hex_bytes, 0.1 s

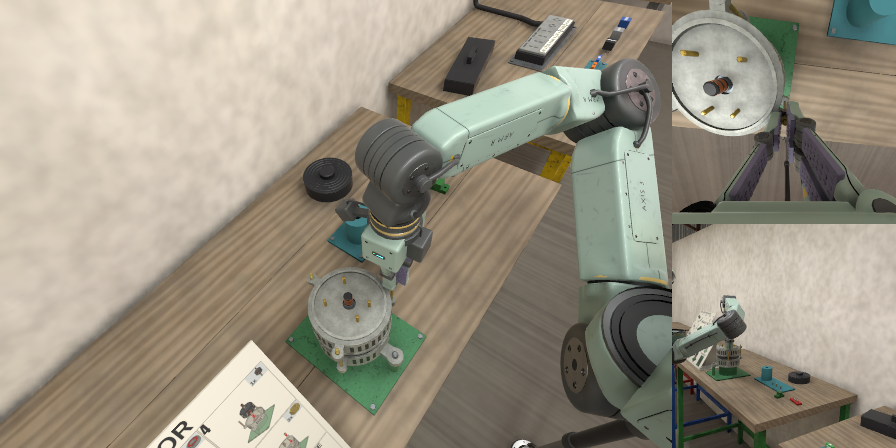R 37 518 285, 0 100 0, 54 0 84, 6. Base. Camera 700, -8 79 60, 100 10 0

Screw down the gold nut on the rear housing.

8008008007FC807AC9FF4800800800
